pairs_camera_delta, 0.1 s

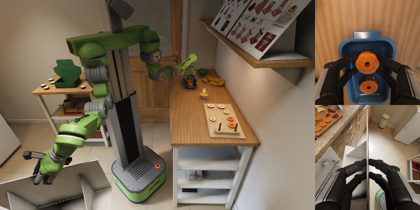R -429 264 618, -65 66 38, -29 -67 68, 0, tips 18 -6 145, 18 7 145, -18 8 145, -18 -5 145. L 330 -216 1693, 5 83 55, -99 -2 11, 41, tips 19 28 146, 18 -29 146, -18 -29 146, -18 28 146. Base. Camera 1662, -5 -83 -55

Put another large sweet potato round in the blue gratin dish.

R: position x=+0 y=-1 z=+0 rotation rx=+0.0 ry=+0.0 rz=+0.1 thumb thumb_x=+0 thumb_y=+13 thumb_z=-7 index index_x=-1 index_y=-23 index_z=-14 middle middle_x=+0 middle_y=-23 middle_z=-14 ring ring_x=-1 ring_y=+17 ring_z=-9 | L: position x=+0 y=+8 z=+5 rotation rx=-0.1 ry=+0.0 rz=+0.0 grip=-1 thumb thumb_x=+0 thumb_y=+1 thumb_z=+0 index index_x=+0 index_y=-1 index_z=+0 middle middle_x=+0 middle_y=-1 middle_z=+0 ring ring_x=+0 ring_y=+1 ring_z=+0 | base forward=+0 left=+0 turn_left=+0.0
